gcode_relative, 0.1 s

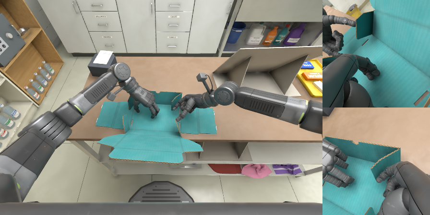R 421 -68 899, -39 71 -59, 88 10 -47, 54, tips 15 -1 125, 15 92 126, 6 44 74, -10 40 66, -22 39 60. L 448 73 857, -6 2 -100, 33 94 0, 60, tips 15 -8 124, 24 -84 125, 7 -83 124, -10 -40 65, -22 -39 58. Base. Head 0 55. Camera 63 -1 1453, 57 0 -82, 0 -100 0

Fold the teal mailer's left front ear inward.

T1 G91 G1 X3.8 Y4.4 Z-1.3 A0.4 B-0.4 C-1.0 S34.4
T1 M100 (thumb) -0.1 6.3 0.0
T1 M100 (index) 0.4 -6.1 0.0
T1 M100 (middle) 0.0 0.0 -1.0
T1 M100 (ring) 0.0 0.0 -1.0
T1 M100 (little) 0.0 0.0 -1.0
T2 G91 G1 X0.0 Y0.0 Z0.0 A0.0 B0.0 C0.0 S60.6
